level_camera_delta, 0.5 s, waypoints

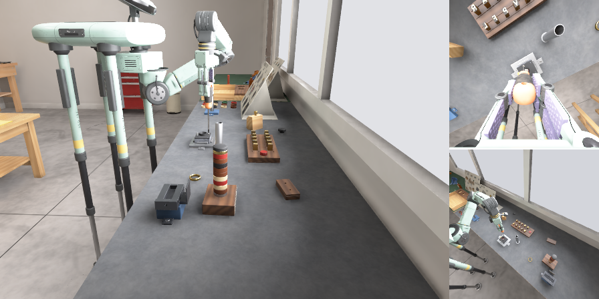R -66 200 1157, -1 100 0, -54 0 -84, 31. Base. Camera 417, 0 36 93, 100 0 0

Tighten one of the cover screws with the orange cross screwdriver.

R502499498500372499491 B500500500
